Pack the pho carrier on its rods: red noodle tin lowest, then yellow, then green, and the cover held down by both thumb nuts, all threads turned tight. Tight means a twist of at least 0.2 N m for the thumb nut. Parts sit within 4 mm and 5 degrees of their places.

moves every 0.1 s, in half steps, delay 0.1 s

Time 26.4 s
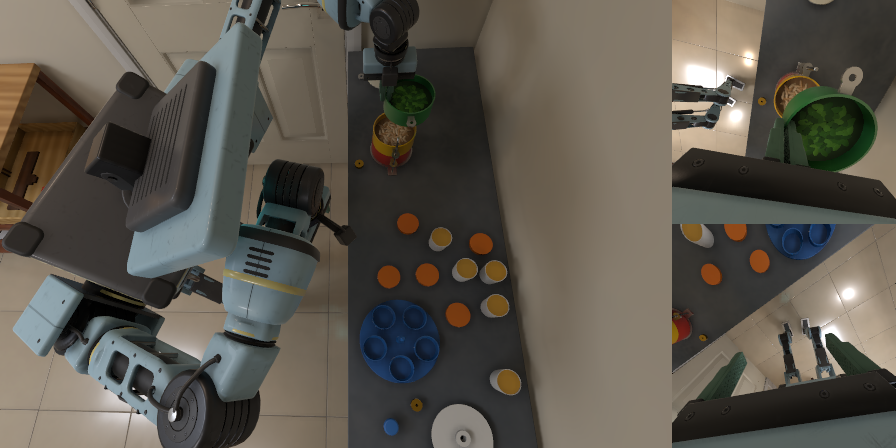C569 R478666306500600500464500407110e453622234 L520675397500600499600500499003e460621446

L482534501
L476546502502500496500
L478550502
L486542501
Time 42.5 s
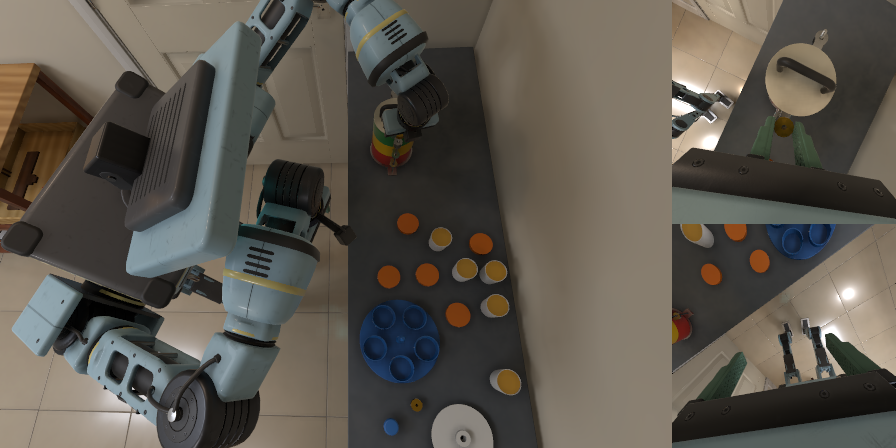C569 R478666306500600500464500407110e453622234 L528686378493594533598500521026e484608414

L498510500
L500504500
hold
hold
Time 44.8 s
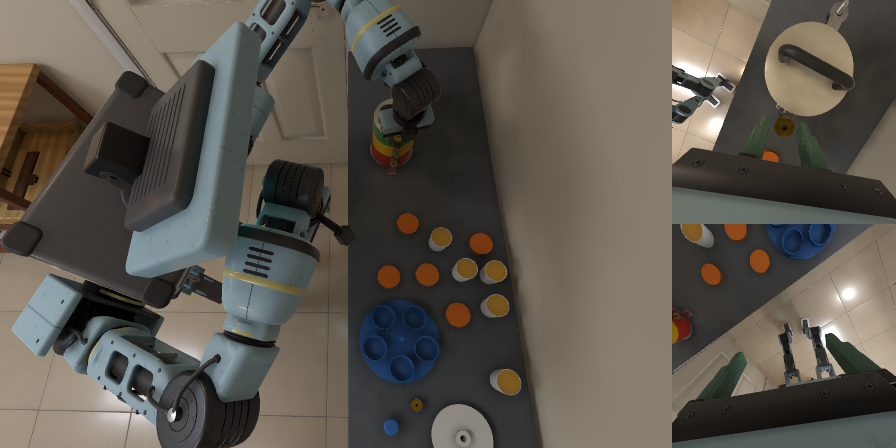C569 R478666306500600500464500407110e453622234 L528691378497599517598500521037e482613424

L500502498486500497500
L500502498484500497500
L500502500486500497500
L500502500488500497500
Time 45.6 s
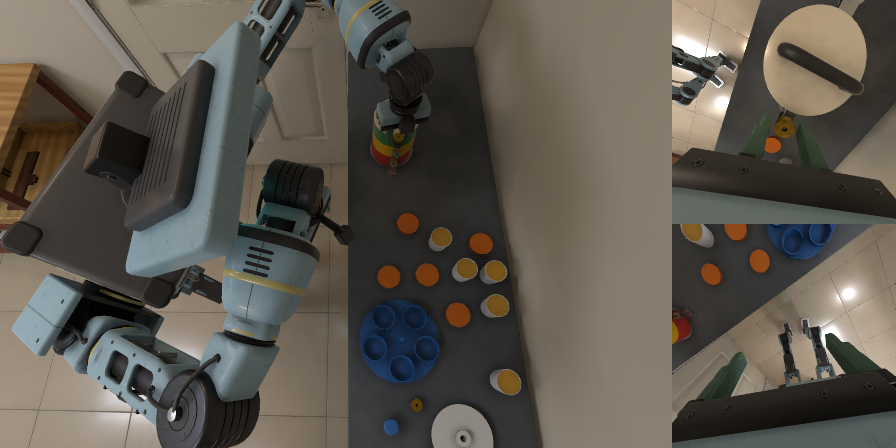C569 R478666306500600500464500407110e453622234 L528691377501600499598499521037e477620433

hold
hold
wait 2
L500502500
L500502500500526500500
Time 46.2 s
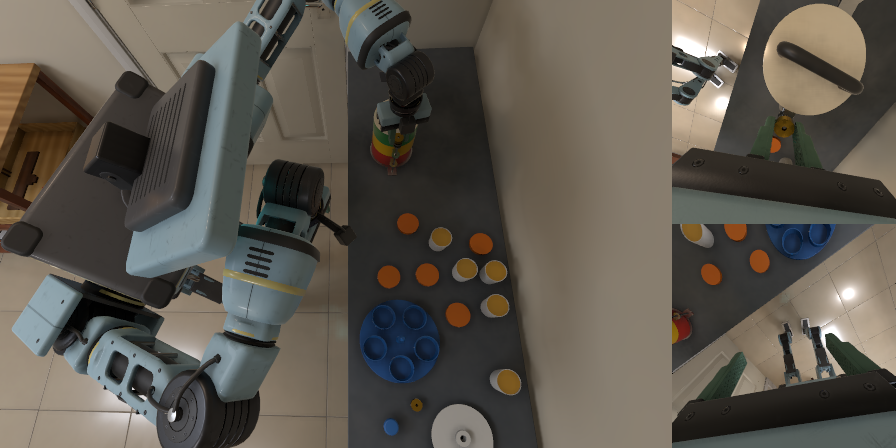C569 R478666306500600500464500407110e453622234 L528691377501600499598499521026e477620433

L500502500500570500500
L500502500500600500500
L500502500500610500500
L500502500500612500500
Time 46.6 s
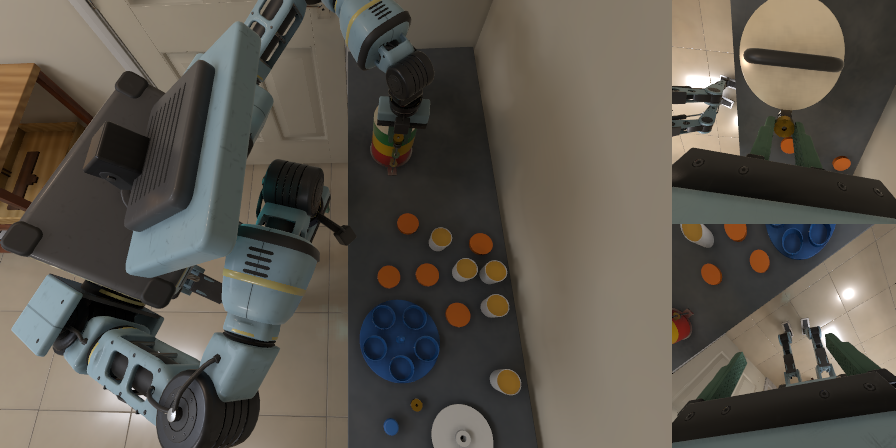C569 R478666306500600500464500407110e453622234 L528691377501600499597499476026e478622434

L502502500500610500500
L502502500500610500500
L502502500500610500500
L502502498500610500500e504518506
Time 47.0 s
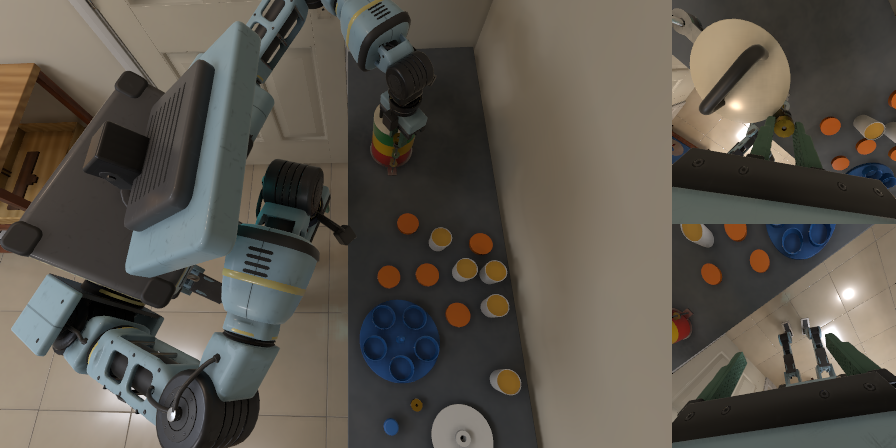C569 R478666306500600500464500407110e453622234 L528691378500600499546499411026e479626436

L502502498500610500500
L502502498500610500500
L502502496500610500500
L502502496500610500500
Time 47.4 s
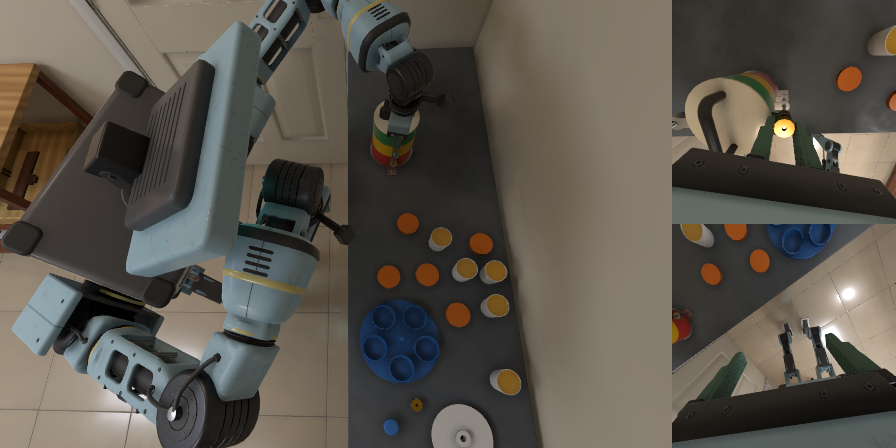C569 R478666306500600500464500407110e453622234 L528691378500600500464500407026e479629437

L502502496498610498500
L502502496498612498500
L502502494500610500500
L500502494500610500500e504512502
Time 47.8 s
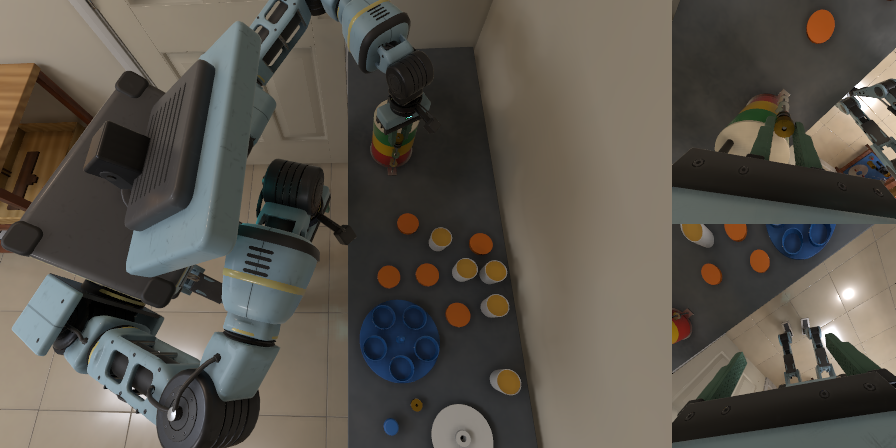C569 R478666306500600500464500407110e453622234 L528691378501600499406500465026e479631438

L500502498500610500500
L500502498498610500500
L500502498498610500500
L502502498500610500500
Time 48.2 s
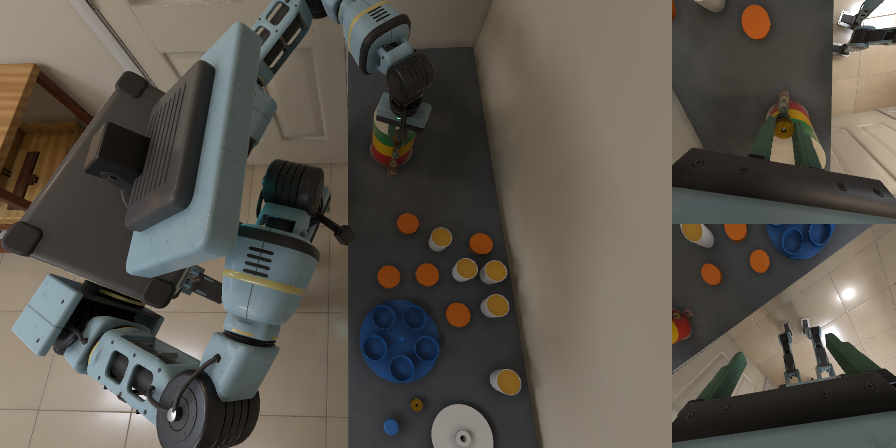C569 R478666306500600500464500407110e453622234 L528692378501600500412501547024e480633438

L502502498500610500500
L502502498500612500500e504514502
L502502496500610500500
L502502496500610500500
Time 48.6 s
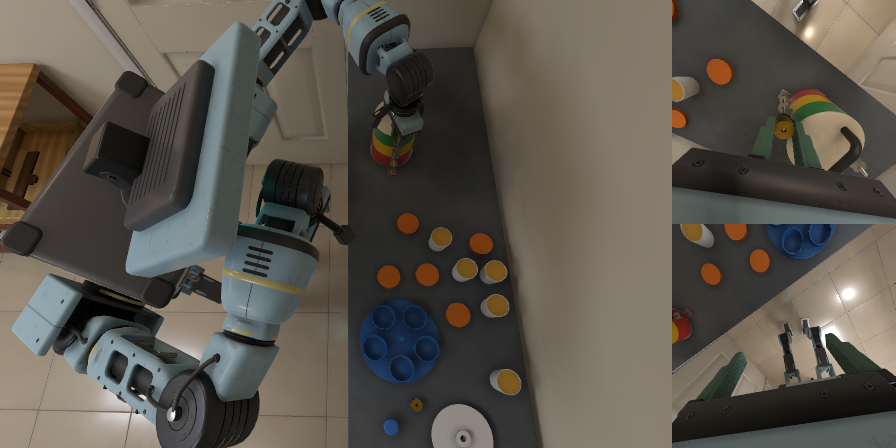C569 R478666306500600500464500407110e453622234 L528692378501600500477500597024e480635438

L502502496500612500500
L502502496498584500500
L502502496498540500500
hold
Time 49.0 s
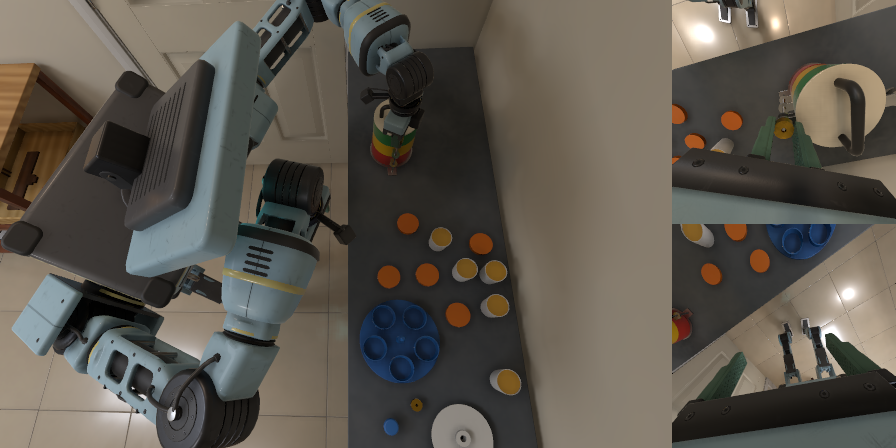C569 R478666306500600500464500407110e453622234 L528692378500600500551500586024e481636439

hold
L502502496500482500513
L502502496500458500500
L500502496500426500500
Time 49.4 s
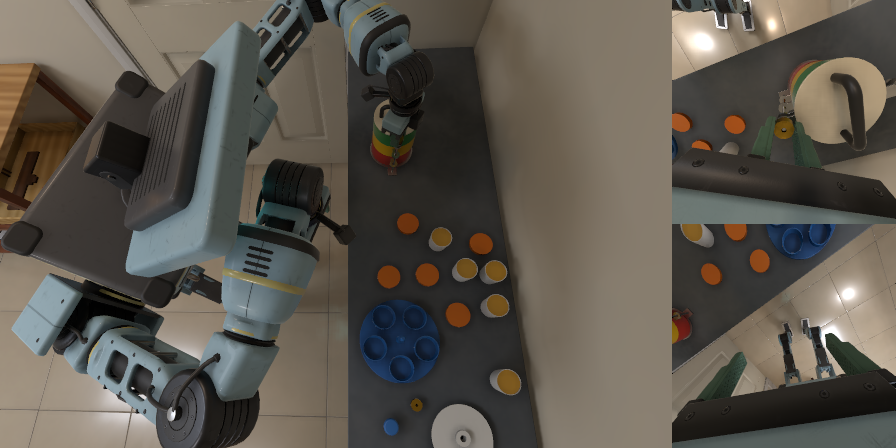C569 R478666306500600500464500407110e453622234 L528692378501600500551500586031e481635438

L500500500498398500500
L500498500498386500500e498500502
L500500500500386500500
L500502500502384500500
